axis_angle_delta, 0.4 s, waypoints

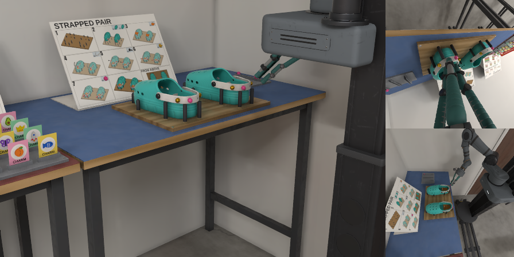R 407 -144 107, 53 43 -73, -74 66 -14, 16. Base. Camera -588 1031 449, 71 -63 -32, -66 -75 0

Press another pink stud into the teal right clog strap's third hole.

position: -0.3 0.3 -3.4; rotation: 0.42 0.79 -0.44 3.4; gripper: 0.9
base: 0.0 0.1 0.0
